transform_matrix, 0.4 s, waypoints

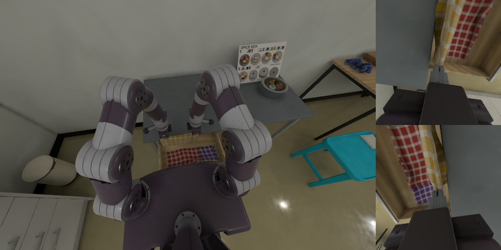R 376 -117 880, 1 1 -100, 100 1 1, 3. L 380 63 881, -1 0 -100, -100 -1 1, 2. Base. Head -10 58. Camera 9 -12 1585, 52 -9 -85, -17 -99 0
right matrix: -0.006 1.000 0.007 0.376 1.000 0.006 0.010 -0.117 0.010 0.007 -1.000 0.880; gripper: 0.003
left matrix: 0.008 -1.000 -0.007 0.380 -1.000 -0.008 0.003 0.063 -0.003 0.007 -1.000 0.881; gripper: 0.002
base: 0.000 0.000 0.000
head: -0.173 1.012

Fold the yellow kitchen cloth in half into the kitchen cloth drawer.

right matrix: -0.005 1.000 0.008 0.375 1.000 0.005 0.007 -0.118 0.007 0.008 -1.000 0.846; gripper: 0.005
left matrix: 0.008 -1.000 -0.007 0.378 -1.000 -0.008 0.003 0.064 -0.003 0.007 -1.000 0.847; gripper: 0.000
